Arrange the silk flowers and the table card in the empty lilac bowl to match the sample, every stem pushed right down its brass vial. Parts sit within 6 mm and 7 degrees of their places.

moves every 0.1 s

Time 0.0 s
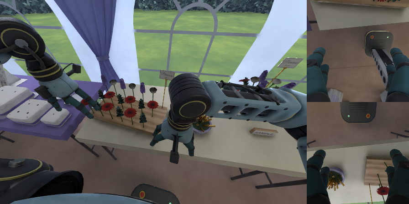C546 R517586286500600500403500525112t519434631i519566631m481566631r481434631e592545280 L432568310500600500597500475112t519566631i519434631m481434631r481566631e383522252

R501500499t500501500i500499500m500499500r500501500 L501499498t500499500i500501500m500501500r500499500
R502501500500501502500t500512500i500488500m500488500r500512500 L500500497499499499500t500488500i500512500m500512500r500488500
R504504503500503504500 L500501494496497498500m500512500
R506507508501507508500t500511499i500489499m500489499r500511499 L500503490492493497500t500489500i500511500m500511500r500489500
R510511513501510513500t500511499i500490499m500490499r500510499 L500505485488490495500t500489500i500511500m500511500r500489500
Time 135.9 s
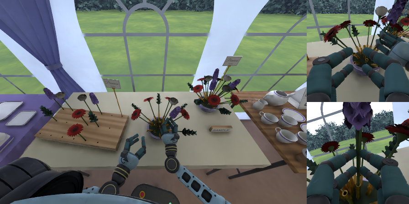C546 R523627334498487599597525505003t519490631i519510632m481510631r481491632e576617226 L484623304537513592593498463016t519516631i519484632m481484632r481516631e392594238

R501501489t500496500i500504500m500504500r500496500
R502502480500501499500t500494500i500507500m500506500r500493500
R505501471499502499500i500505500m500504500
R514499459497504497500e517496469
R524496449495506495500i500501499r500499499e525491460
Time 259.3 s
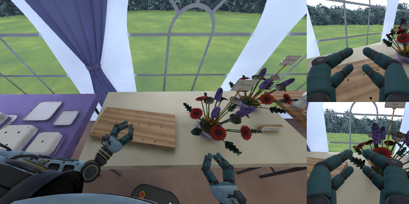C546 R562614281498491600600495501017t519483632i519516632m481516631r481483632e617576193 L469614317552500585585501448017t519516631i519484631m481484631r481516632e380567267

done
